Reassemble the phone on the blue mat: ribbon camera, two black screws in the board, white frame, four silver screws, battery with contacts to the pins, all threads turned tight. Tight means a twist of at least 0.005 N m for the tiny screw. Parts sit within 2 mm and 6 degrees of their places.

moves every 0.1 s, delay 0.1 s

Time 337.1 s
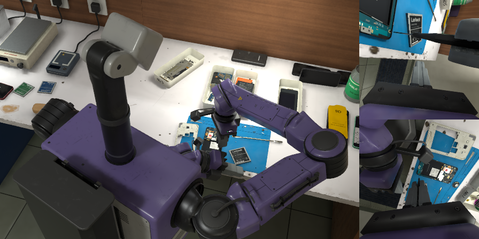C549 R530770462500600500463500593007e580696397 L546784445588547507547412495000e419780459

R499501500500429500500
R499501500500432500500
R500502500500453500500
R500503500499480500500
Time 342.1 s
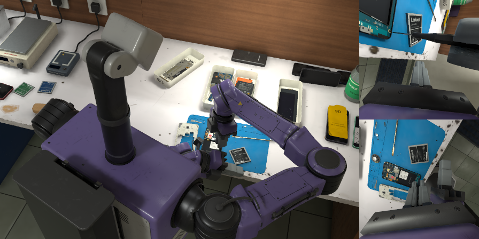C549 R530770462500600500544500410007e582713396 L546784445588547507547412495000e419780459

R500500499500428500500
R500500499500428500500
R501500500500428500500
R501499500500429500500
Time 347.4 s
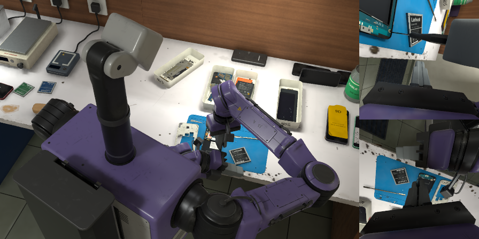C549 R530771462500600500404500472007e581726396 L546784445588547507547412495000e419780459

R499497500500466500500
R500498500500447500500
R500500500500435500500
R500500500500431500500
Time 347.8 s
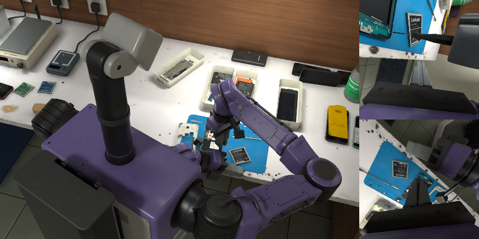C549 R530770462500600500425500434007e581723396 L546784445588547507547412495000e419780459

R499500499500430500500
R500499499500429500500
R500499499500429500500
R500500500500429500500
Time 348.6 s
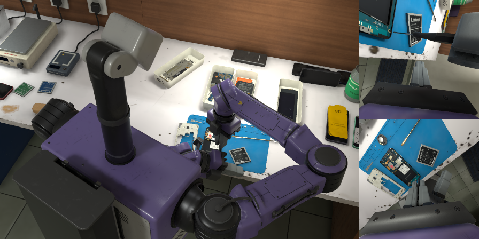C549 R530770462500600500576500436007e582710396 L546784445588547507547412495000e419780459

R500500500500430500500
R500499500500429500500
R501499500500429500500
R501499500500429500500
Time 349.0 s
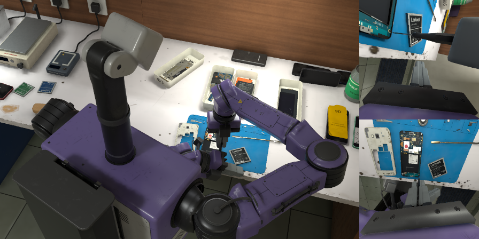C549 R530770462500600500599500515007e582705397 L546784445588547507547412495000e419780459

R500500500500429500500e498491501
R500500500500429500500
R500501501500429500500
R500502500500433500500
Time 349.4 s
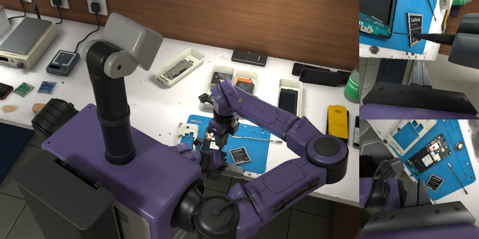C549 R530770462500600500553499585007e581701397 L546784445588547507547412495000e419780459

R500503500500453500500
R500503500499480500500
R500503500500518500500
R500502500500547500500
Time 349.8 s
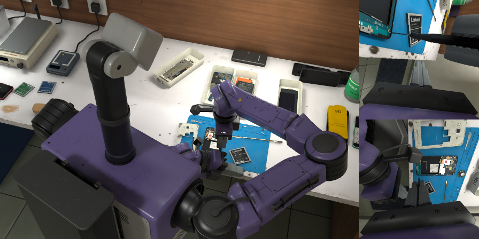C549 R530771462500600500506500600007e580699397 L546784445588547507547412495000e419780459

R500501500500565500500
R500501500500571500500e503515499
R500501500500573500500
R500501499500573500500
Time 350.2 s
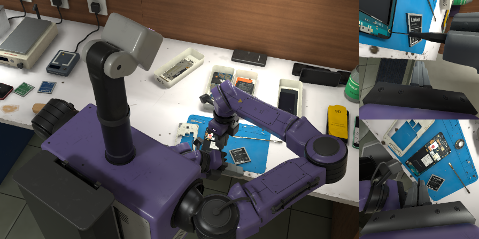C549 R530771462500600500573500569007e581702397 L546784445588547507547412495000e419780459

R500501499500573500500
R499501500500572500500
R499502500500572500500
R499502500500572500500e501518500
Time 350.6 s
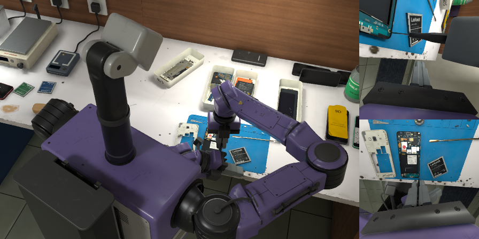C549 R530771462500600500599500488007e582706396 L546784445588547507547412495000e419780459

R500503500500573500500
R500504500500573500500
R500504500500573500500
R500505500500572500500
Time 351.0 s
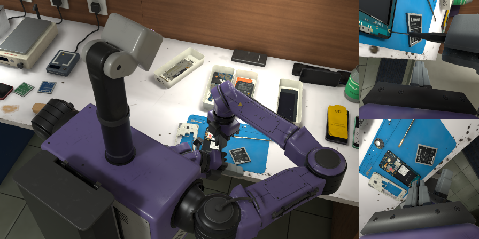C549 R530771462500600501554500416007e582712396 L546784445588547507547412495000e419780459

R500505500499572500500
R500505500499573501500
R500505501499573501500
R500505500500573501500e497524499
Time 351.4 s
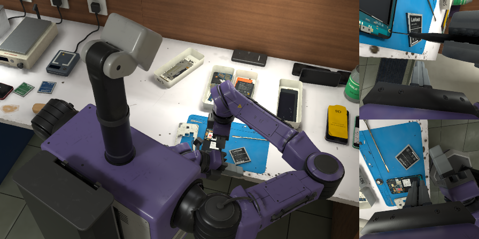C549 R530771462500600500469500405007e582717396 L546784445588547507547412495000e419780459

R500505500500572500500e497526498
R500505500500569500500e496524499
R500505500500548500500
R500505500500525501500
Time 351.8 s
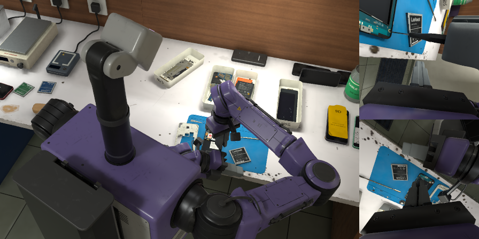C549 R530772462501600500408501461007e581725396 L546784445588547507547412495000e419780459

hold
hold
hold
R500502500
R500499500
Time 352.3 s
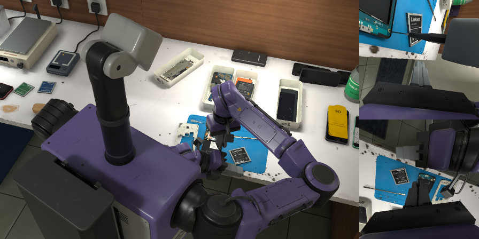C549 R530771462500600501404500473007e581726396 L546784445588547507547412495000e419780459

R500497500
R500495500499495500500
R499495500500476500500
R499497500500453500500
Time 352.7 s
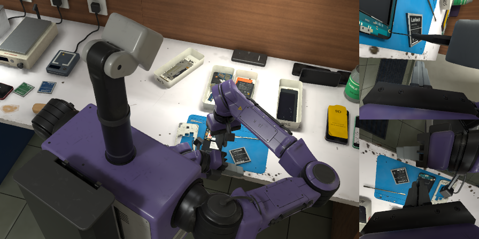C549 R530770462500600500405500470007e581726396 L546784445588547507547412495000e419780459

R500499500500437500500
R500499500500431500500
R500499500500430500500
R499499500500430500500
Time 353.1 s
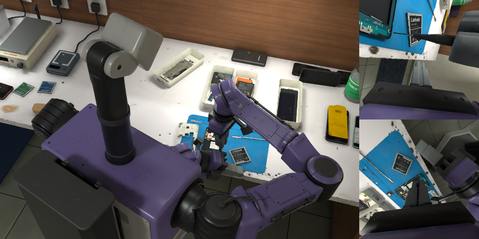C549 R530770462500600500449500414007e582720396 L546784445588547507547412495000e419780459

R500500500500430500500
R500500500500430500500
R500500499500430500500
R500500499500430500500
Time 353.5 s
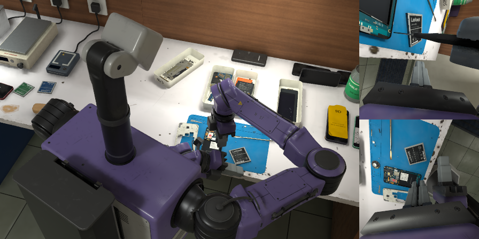C549 R530770462500600500532500405007e582713397 L546784445588547507547412495000e419780459

R500499500500430500500e500489500
R500499500500430500500
R500499500500430501500
R500500500500430501500
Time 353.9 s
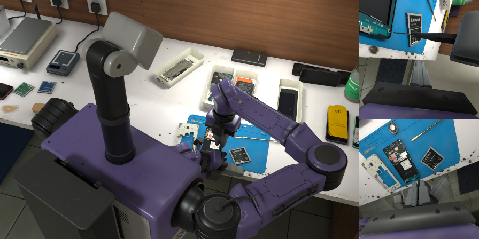C549 R530770462500600500592500461007e582709397 L546784445588547507547412495000e419780459

R500500500500430501500
R500500500500430500500
R500499500500430500500
R500500500500430500500
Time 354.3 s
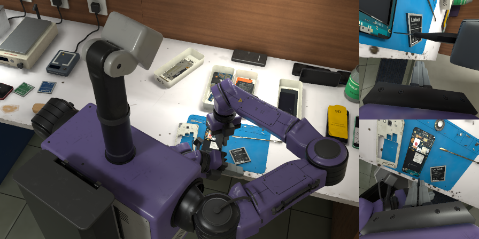C549 R530770462500600500590500544007e581704397 L546784445588547507547412495000e419780459

R500500500500430500500e498491500
R501500501500430500500
R500499501500430500500
R500499501500430501500
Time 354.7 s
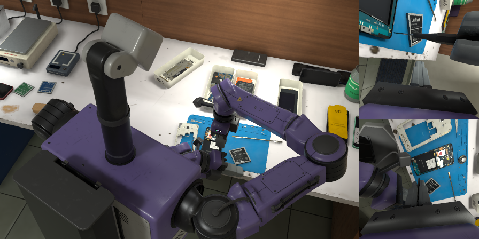C549 R530770462500600500527500596007e581700397 L546784445588547507547412495000e419781459

R500500500500430501500
R500500500500430500500
R500499500500430500500
R499499501500433500500
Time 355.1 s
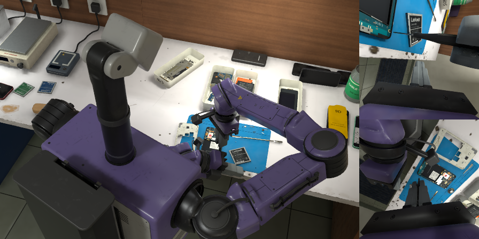C549 R530770462500600500445500584007e580696397 L546784445588547507547412495000e419781459

R499499500500453500500
R500500500
hold
hold
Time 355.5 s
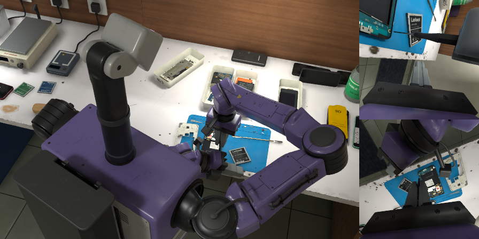C549 R530770462500600500411500545007e579693397 L546784445588547507547412495000e419781459

R500500500
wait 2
R499501500500478500500e500501501
R499502501500459500500
R499503501500460500500
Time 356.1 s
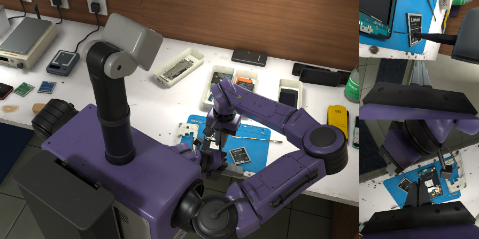C549 R530770462500600500406500534007e579693397 L546784445588547507547412495000e419781459

R500503500
R500502500
R500502500500503500500
R500502500500524500500
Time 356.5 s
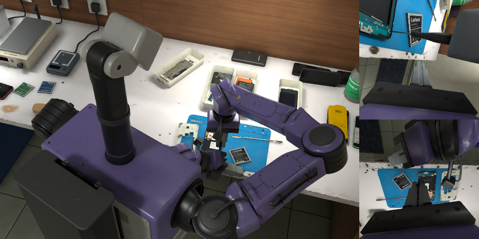C549 R530771463500600500400500507007e578693398 L546784445588547507547412495000e419780459

R500502500500547500500
R500501500500565500500
R500501500500570500500e503512500
R500501500500572500500
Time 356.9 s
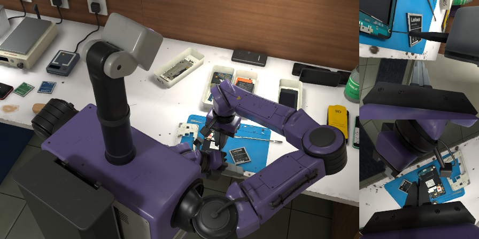C549 R530771463500600500419500559007e579694398 L546784445588547507547412495000e419780459

R500501500500572500500
R500501499500572500500
R500501499500572500500
R500501499500572500500
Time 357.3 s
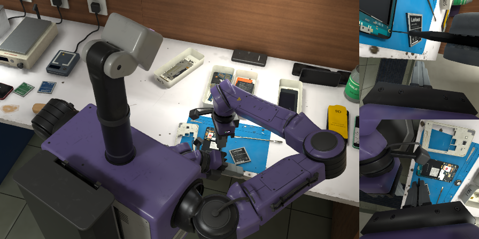C549 R530771462500600500493500600007e580698398 L546784445588547507547412495000e419780459

R500501500500572500500
R500501500500572500500e503515499
R500501500500572500500
R500501500500572500500
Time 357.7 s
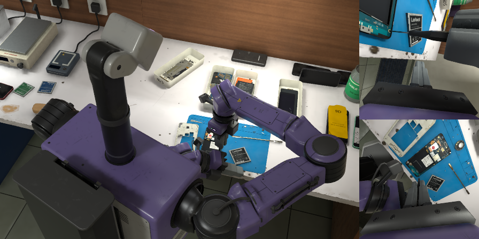C549 R530771462500600500572500570007e581702397 L546784445588547507547412495000e419780459

R500501500500572500500
R499501500500572500500
R499501500500572500500
R499501500500571500500e502518499
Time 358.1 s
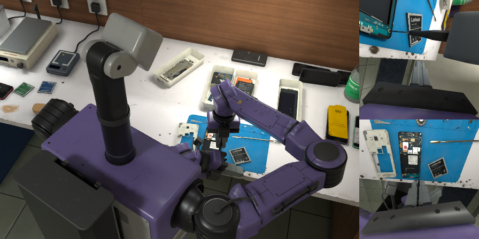C549 R530771462500600500599500490007e581706397 L546784445588547507547412495000e419780459

R499501500500572500500
R500501500500572500500
R500501500500572500500
R500501500500572500500
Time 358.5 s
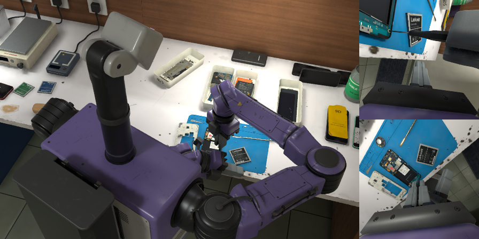C549 R530771462500600500556500417007e582712397 L546784445588547507547412495000e419780459

R500501500500572500500
R500501501500572500500
R500501501500572500500
R500501501500572500500
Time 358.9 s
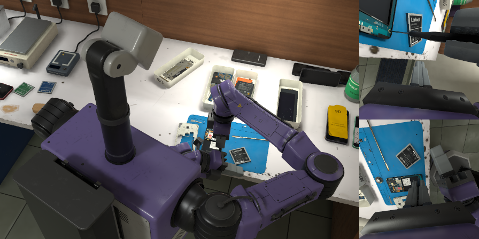C549 R530771462500600500473500404007e582718396 L546784445588547507547412495000e419780459

R500501500500567500500
R500501500500547500500
R500501500500524500500
hold
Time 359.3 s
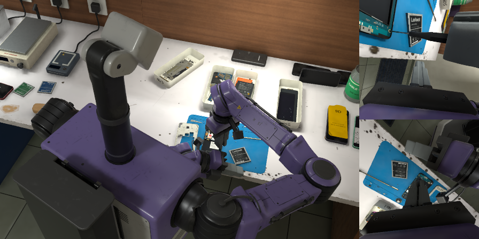C549 R530771463500600500416500446007e581723396 L546784445588547507547412495000e419780459

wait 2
R500499500
R500497500
R500496500500494500500
R500496500500486500500
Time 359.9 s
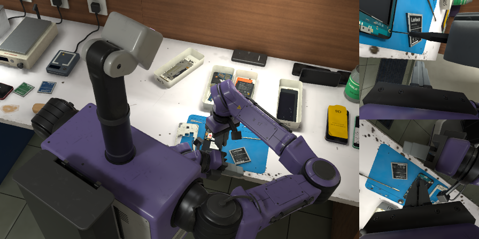C549 R530771463500600500414500448007e581723397 L546784445588547507547412495000e419780459

R500498500500467500500e501493501
R500499500500449500500
R500500500500436500500
R500500499500432500500
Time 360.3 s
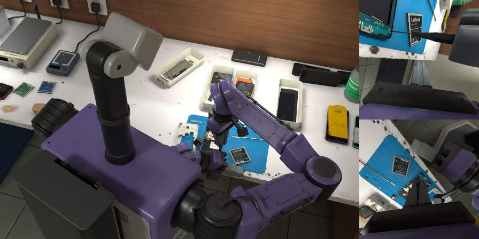C549 R530770463500600500436500423007e581721397 L546785445588547507547412495000e419781459

R499500499500431500500
R499499499500431500500
R500499500500431500500
R500499500500432500500
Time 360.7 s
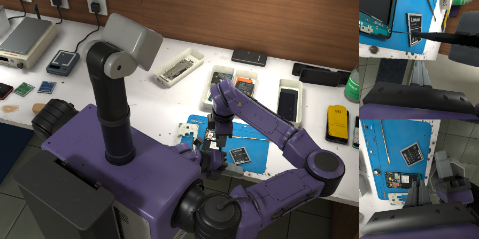C549 R530770462500600500513500401007e582715397 L546784445588547507547412495000e419781459

R500500500500432500500e500488500
R500500499500432500500
R500500499500431500500
R500500499500431500500
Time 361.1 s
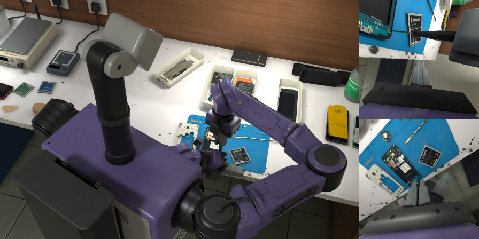C549 R530770462500600500582500443007e582710397 L546784445588547507547412495000e419780459

R501500500500431500500
R501500501500431500500
R501500501500431500500e498490501
R500500500499431500500
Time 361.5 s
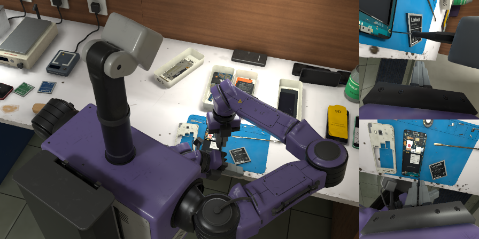C549 R530770462500600501597500523007e581704397 L546784445588547507547412495000e419780459

R500499500500431500500
R500499500500431500500
R500499500500431500500
R500500500500431500500
